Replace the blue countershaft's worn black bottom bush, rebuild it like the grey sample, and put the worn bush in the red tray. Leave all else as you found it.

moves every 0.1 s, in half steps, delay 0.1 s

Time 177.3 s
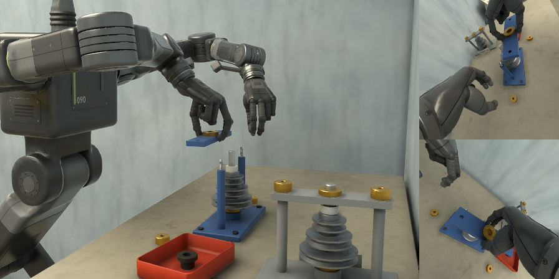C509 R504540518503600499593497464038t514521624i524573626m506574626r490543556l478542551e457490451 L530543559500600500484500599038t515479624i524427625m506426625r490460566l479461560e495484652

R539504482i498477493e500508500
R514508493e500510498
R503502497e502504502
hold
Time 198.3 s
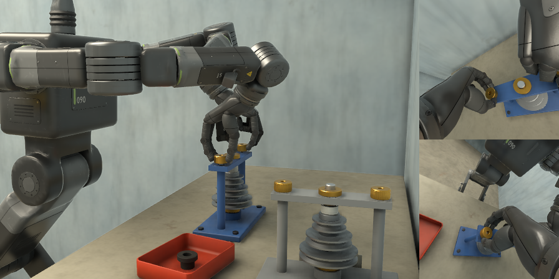C509 R507548496500600500428500569025t514526625i524566625m506566625r491540566l479539559e457501452 L520549532500600500402500521022t515472624i524436625m506435624r490460564l479461558e509480613

R498498500500612500500t502505499e425498424 L500496502500612500500t502471489r500500497e478498579
R496498499502596500500t503506499 L500498502500596500500t501476491i497512496m499511496l500500498
R496496499502584498500 L498498502498584500500t501483495i498509498m499508498r500500497l500500498
R498498502500578498500i499499500e446484459 L500498502498578500500t500490498i498505499m500504499l500500498
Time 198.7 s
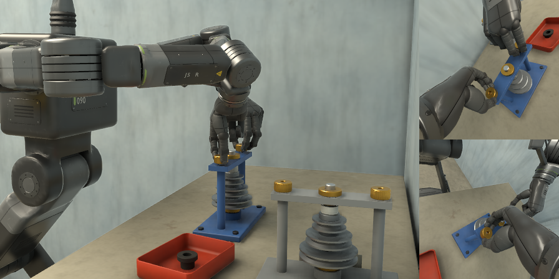C509 R507548496500600499493501600025t513526625i524566625m507566626r491540566l479539559e444500437 L520549533500600501442499581021t515471624i524436625m506435624r490460561l479460555e506481629

R498498502500576498500t503506498e454468467 L500498500498576500500t499493498i499504499m500503499r500499497l500499498e502514509
R498498502500574500500m499498499 L500498500500574500500t499496499i499503499m500502499l500499498
R498498502500574500500t503506499e465454482 L500498500500574500500t499497499m500501500l500499499
R500498502500574500500t503506499i500498500m499497499 L500498500498576502500t499494499i500504499m500502500r499499500
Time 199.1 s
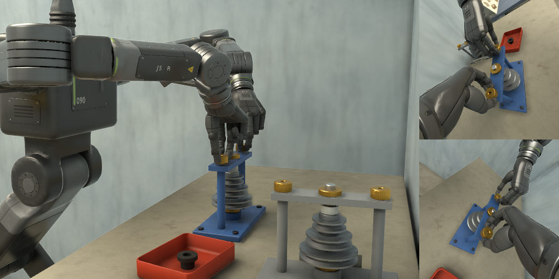C509 R507549496500600499544501590024t514527624i523566625m506567626r491540566l479539559e434495430 L520549533500600501490499599023t515473624i524435625m506435625r490459557l479459552e506484631

R500496502500574498500t502504499m500497499 L500498502498576502500t499488497i499506498m500505498l500500501
R498498502500576500500t501509498i500495499m500495498r499501498l500500499 L500498502498578500500t500481494i499510497m500508497e515534460
R497498503502580500500t501514497i499493498m500494498r500500497l500500497e503490503 L498498500500580498500t500483495r500499499l501500500
R498498502502584500500t501512497i499494498r500500497 L498496500500584498500l500500499
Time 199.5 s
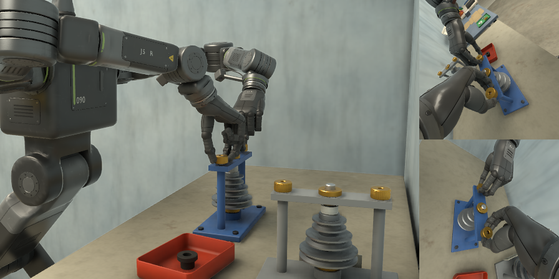C509 R507549496500600499582500557023t515528624i524566626m506566625r490540566l479539559e431486429 L520549533500600500541500591022t515472624i524435625m506435625r490458557l478459552e509493626

R498498502500590498500t502511497r500500497l501500497 L498496500500588500500t499485496i498509498e516520420
R500496502498600500500t503508498i499496499m500495499r500500497 L498496500500600500500i498508498m500507498r500499499
R500496502500612500500t502506499i499496499m501496499r500500497l500500498 L498498500500610498500t499487496i498507498m500506498l500499499e506502391
R500498502500618500500t502506499i499497499r500500497l500500498 L498498500500616498500t499489497i499506498m500505498
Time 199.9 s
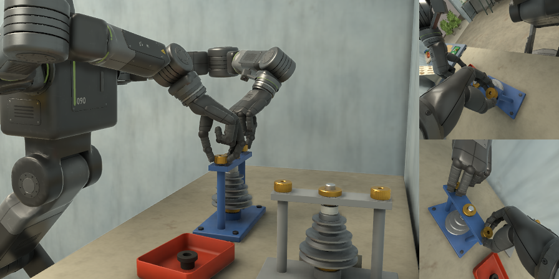C509 R506549496500600500600500499023t514528624i524566625m506566626r490540562l479540555e436485433 L521548533500600500585500552022t515472624i524435625m506435625r490457556l478459551e512497612

R498496500500616500500t502506499m500497499r500501498l500501498 L498496500500614498500t499491498i499505499m500503499e493494392
R498496502498580500500t502505499l500501499 L498496500502580500500t499492498
R498496502498538500500i500498500m500498499r499502500l500500501 L498496500502538498500
Rr499501501 Lt498492498i499504499
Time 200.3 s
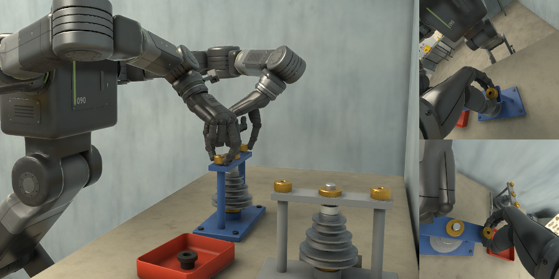C509 R507549496501600500575500434024t514527624i524566625m506566626r491540559l479540553e450484445 L521548533499600499599501483023t515473624i524435625m506435625r490457556l478458551e511497592

Lt498493499
Rt502505499 Lm501503499
R498498502500498502500t501502500i500499500m500498500 L498498500500498500500t499496499i500502499m500501499
R498498502500494500500t500501500i500499500m500499500 L498498500500494500500t500499500i500501500m500501500
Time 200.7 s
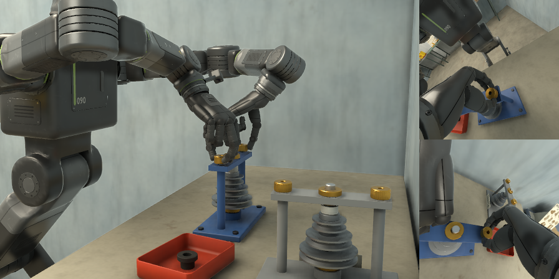C509 R507548496501600500572500431024t514527624i524566626m506566626r490541560l478540554e450485446 L521548533500600500598500479023t514473625i523435625m506435625r490457556l478458551e511497591

R498498500500470500500t500499500i500501500m500501500 L498498502500470500500t500501500i500499500m500499500
R498500500500430500500t500498500i500502500m500502500 L498498502500430498500t500502500i500498500m500499500e507502559
R498498500500396500500t500498500i500503500m500503500 L500500502500396498500t500502500i500498500m500498500
R498498502500382500500t500497500i500503500m500503500e419508433 L500498502500380500500t500502500i500497500m500497500e502498611
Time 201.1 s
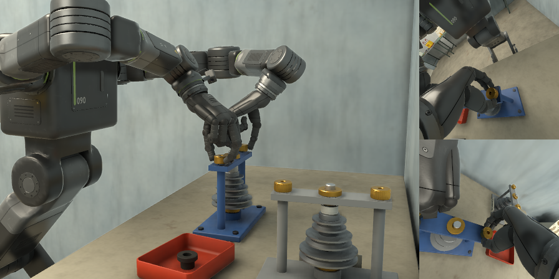C509 R507549496500600500586500448027t515526625i524567626m506568626r490541560l478540554e446485441 L521548532500600500600500501027t514475625i524433626m506433625r490457556l478458551e512497597

R498498502500384500500t500497500i500504500m500503500r500500501l500500501 L500498502498384502500t500503500i500496500m500496500
R498496502500400500500r500499503l500499502e448494468 L497496503498400500500r500500503l500501501e489488594
R498496500502412498500i499501500r500498503l500499504 L499498504498412500500t501501500r500502506l500502503
R500496498502418498500m500500499r500499503l501499503 L500498502498416500500r500501504l501501505e482472570
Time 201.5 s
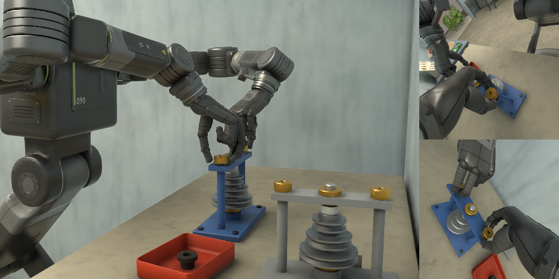C509 R506549496499600499598501522034t514523625i524572626m507571626r490541561l478540555e433486431 L521549532500600501572499570033t514478625i524429626m506429625r490457557l478458551e511496617

R500500498502420500500r500500502 L498500502498420500500r500502506l501501503
R500498500500422498500r500500502l501500501e505548495 L498496500500422500500l501502504e481450541
R498498502500424498500r500500502l500500501 L498500502500424500500r500502503l501502503
R496498499500426500500 L498498502500426500500r500500502l500501504e482434515
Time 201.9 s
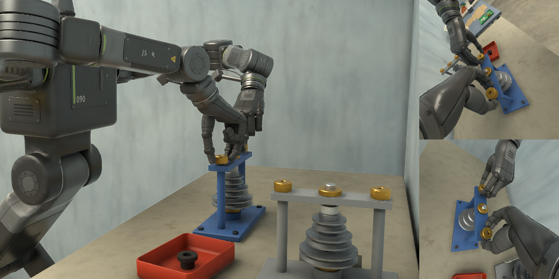C509 R507548496500600500572500570034t514522625i523571626m506571625r490540565l479539559e431490429 L521549533501600500523499597034t515478625i524429626m506429625r490460564l478460556e508489629

R498496502500428500500 L498496500498430500500l500500502
R498498502500428500500 L498496502500430502500e489448495
R498498502500428500500 L496498501500430502500e498484491
R500498502500426500500 L498498500500428500500e508518493
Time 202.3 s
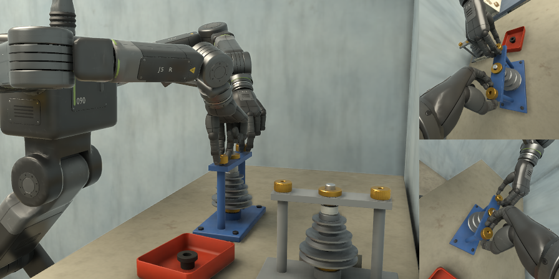C509 R506548496500600500524500597034t514522625i523571626m506571625r490540566l478539559e439498433 L520549533500600501469499595034t515478625i524429626m506429625r490460566l478461559e505477630

R500502502500426500500 L498500500498426500500e514542491
R500498500500418498500 L500496500498414498500e522554476
R498498500498400500500 L500496500500398500500
R498498502498384500500t501506500i500494500m500495500 L498496498500384500500t500494500i500506500m500505500
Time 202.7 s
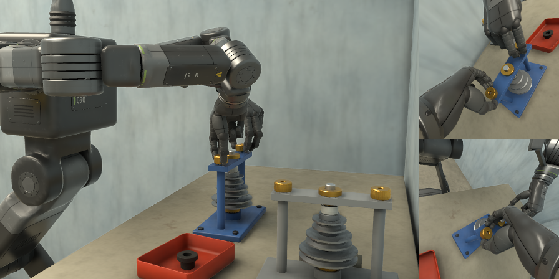C509 R507549496500600500478500598034t514522625i523571626m506571625r490540566l478539559e447500440 L520549533500600500430500572034t515478625i524429626m506429625r490460566l478461559e507484628

R498498502500380500500e572494590 L500498498500380498500
R498498500500406500500m500495500 L498498500500404498500m500505500
R498496500498454500500t500510497i500496498m500497498r500501499l501500499 L496498499500454498500t501490497i499504498m500503498r500500499
R498498502498516500500t500517494i499492497m499495497r500500497l501500497 L498498502502516500500t501497500i500501500m500501500r500501500
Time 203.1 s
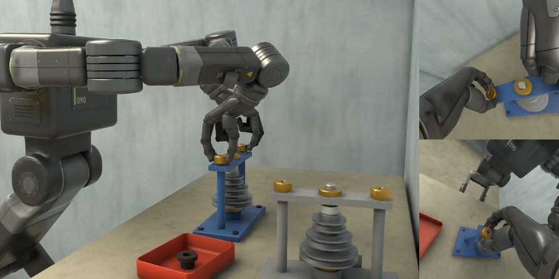C509 R507549496500600501417499556026t516526625i523566626m506566625r490540566l478539559e460500455 L521549532500600499400500504026t514475625i524434626m506434625r490460566l478461559e511485610

R498498502498572500500t500516495i499493498 L500498502502572500500r500500501
R496496501498606500500t501520494i499491498m500494498r500500497l501500497e441504423 L500496502500606500500t502493499i500503500m500502500r499500500e486506597
R496496501500618500500t504529489i498486495m500489496r500500497l501501497 L498498502500616500500t500483495i499507498m500506498r500500497l501499498
R498496502500610500500t505531488i498486495m500488496e427494424 L498498502500610500500t499485495i499506498m500505498e479486577
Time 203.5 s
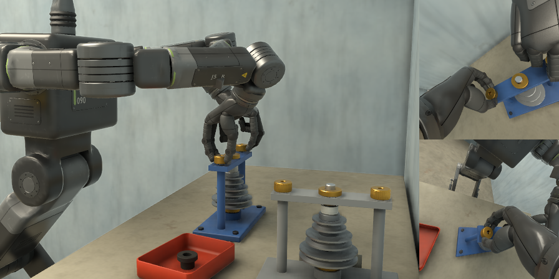C509 R507549496500600499451501587022t514528624i524564625m506565624r490540562l479539556e451501444 L520549532500600500412500548024t516473625i524435626m506434625r490460566l478461559e509486624

R498496502502594498500t505530489i498486495r500500497l500500498 L500498502500594500500t498490497i499503498m500504498r500500497l501499497e479464547
R498496502500582498500t505527490i498488496m500489496l500500498 L500496502498582500500t498494498i499502499m500503499r500500497e482456525
R498496502500574498500t505521494i498491498m500493498r500501497l500500498 L500496502498576502500t498493498i499503499r500500497l500500498
R498496502500572500500t504513497i498494499m500496499r500501497l500501498e456476470 L502496502498574502500t499488497i499506499m500506498r500500497l500500498e498508508
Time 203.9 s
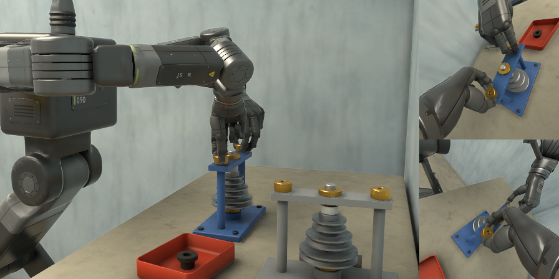C509 R507549496500600500506500600021t514528624i524564625m506565624r490540559l479539553e441500435 L520549533500600501451499587023t515472624i524434625m506434625r490460562l479460556e506481630

R498496502500572500500t504511498i499495499m500497500e461462475 L502496500498572500500t500481495i499509498m500509497r500500497l500500498e506522501
R498496502500572500500t503508499i499496499m500498500r500501499l500501499 L502496500498570500500t499480494m500510496l500499498
R498498502500574500500t503506499i499497499m500499500r499502500l500501500 L500496500498572500500t499482495r500499498l500499498
R498498502500574500500t503504499i499498499m500499499l500501501 L500496500500576502500t498485495i499507498m500507497r500499498l500499498
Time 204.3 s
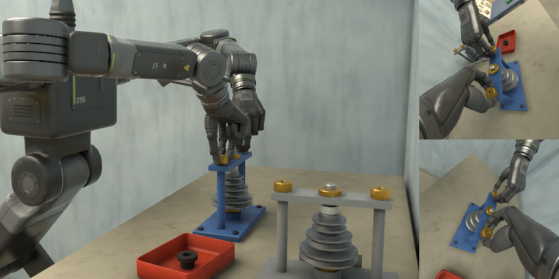C509 R507549496500600500553500585023t515528625i524565625m506566625r490541557l478541551e433493430 L520549533501600501499499600022t515471624i524435625m506434625r490460559l479460553e506485631

R498498502500574500500t503504499m500500499r500501502l500500502 L500496500500576502500t498489497i499505499m500506498e517538459
R498498502500578500500t502503499i500498500r500499503l501499503e502482502 L500496500500578502500t497491498i499504499m500504499r500499499l500499499
R498498502498582500500t502504499i500497500m500498500r500499503l501499503 L498496500500582500500t497492498i499503499
R500498502498588500500t502508498i499495499m500495499 L498496500500588500500t497494499m500504499r500498499
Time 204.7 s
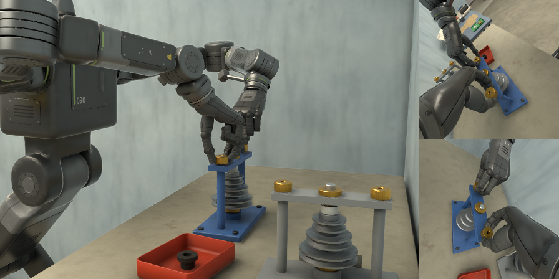C509 R506549496499600500587500549024t515527625i524566625m506567625r490542559l478541553e431487429 L521549533500600500548500588023t515472624i524434625m506434625r490459557l478459551e509493624

R500498500498596500500t503513497i498492498m500492498r500501499l500500499 L500496498500596500500t498495499i500502500m500503499e512512408
R500498500500606500500t502512497m500493498r500501498l500501498 L498496498500606500500r500499501l501501501
R500498500498616500500t502511497i499494498m500494498r500501497 L498496500500614500500t499496499r500500502l501501502e503500384
R500498500498622500500t501508498i499495499m500497499l500500498 L496498499502620500500t499497499i500502499m500503499
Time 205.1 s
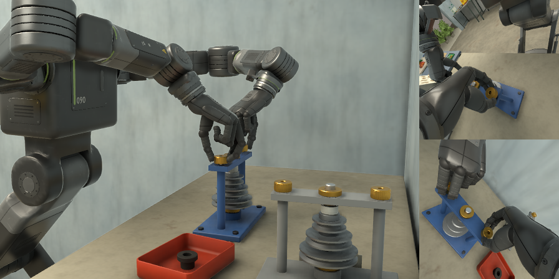C509 R506549496499600501599501486023t516528624i523565626m506566625r490542559l478541554e438485434 L521549533501600500591500541024t514472625i524434626m506433625r490457556l478458551e512496608

R498496500498590500500t501504499i500498499m500498499r500500499l500500499 L496496499502590500500t500498500i500501500m500501500l500500501
R498498500498542500500t500501500i500501500m500501500r500500501l500500501 L496496499502542500500t500499500i500499500m500499500r500500498l500500499
R496498499498478502500t500499500i500501500m500501500e488494489 L498498502502478500500t499500500i500498500r500500498e501496513
R496498499498424502500t500499500i500502500m500502500 L498498502500424498500t499501500i500498500m500498500l500499499
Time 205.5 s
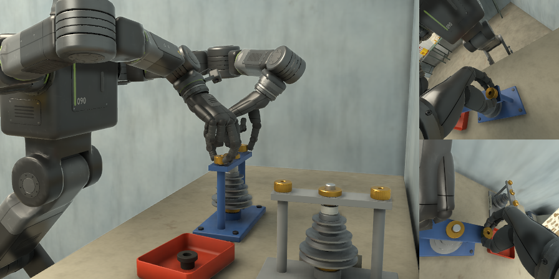C509 R507549496501600501574500433024t516527624i524566625m506567625r490542558l478541552e450485445 L521549532500600499598500483025t514473625i524433626m506433626r490458558l478459553e511497592

R496498499500392500500t500498500i500502500m500502500 L498498502500390498500t500502500i500497500m500497500
R498498502500380500500t500497500i500503500m500503500e420508435 L498498502500380500500t500504500i500497500m500496500e499498613
R498498500500386498500t500497500i499503500 L498496502500386502500t501504500i500497500r500500503l501502502
R498496500500402498500i500504500r500499501l500499501e453494471 L498496502498404502500i499498500m500499500r500501504l500501503e489484588
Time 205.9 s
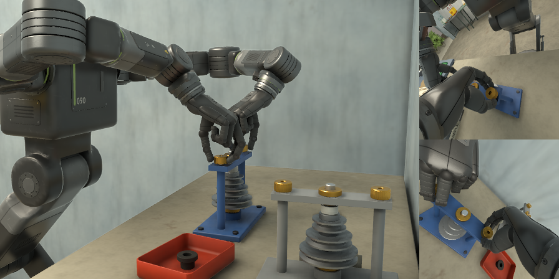C509 R506549496499600500599501490029t516525625i524569626m506570625r490542559l478541553e438486434 L521549532501600501590499545031t514476625i524430626m506429625r490458556l478458552e512497609

R500498500500414500500i500502500r500498503l501498503 L498498502498414502500r500503505l500502505
R502496500500418498500t499499500r500498504l501499504 L500498500498418500500r500502506
R500498500502422498500r500498503l501499504 L498498502498422500500l500500503e482462553
R500496500502422498500r500499503l500500502e505552495 L498498502500422500500r499499503l501500502
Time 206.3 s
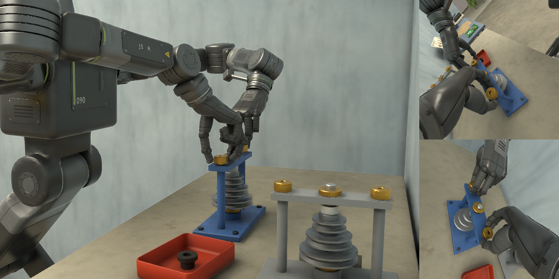C509 R507549496500600499583501556034t516523624i523572626m506571625r490540562l479539557e431487429 L521549532500600500540500592035t514478625i523428626m506428625r491460563l478461557e508491627

R498496500500422498500r500500502l500500502 L498496502500424500500e482438525
R496502501500426500500r500500502 L498500500500428500500r500500501l500500501
R500496502500430500500 L498494500498432500500l500500501e482426498
R498500502500432500500r500501501 L496498501500432500500e488448489
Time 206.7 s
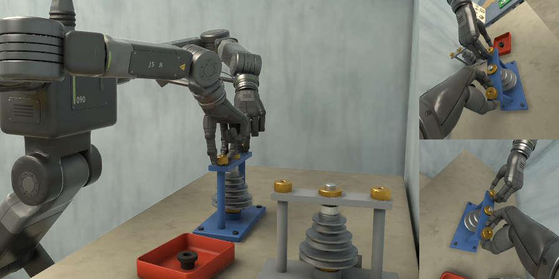C509 R507548496500600500544500590034t515522624i523572626m506571625r490540565l478539559e435496431 L521549532501600501490500599035t514478625i523428626m506428625r490460566l478460559e505478630

R498498502500430500500r500501501 L496498501500430500500e497484495
R498496502500428498500 L498498500500428500500e508518492
R500498502500428500500 L500498500498426500500e515540487
R500498500498416500500 L500498500498414500500e523556472
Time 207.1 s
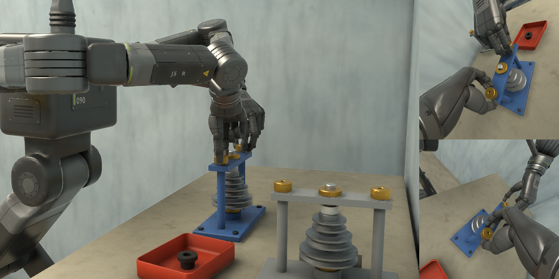C509 R506549496500600500503500600034t515522624i523572626m506571625r490540566l478539559e442500435 L520549533500600501450499587035t514478625i523428626m506428625r490460566l479461559e505477629

R500500500498398500500t500501500i500499500 L500496500498396500500t501498500i500502500m500501500
R498500502500384500500t500505500i500494500m500495500 L500496500500384500500t501494500i500506500m500505500
R498498502500380500500e568492589 L498496498500380498500m500505500
R498496500498408500500t500504500 L496498499500408498500t500497499i500502499m500501499
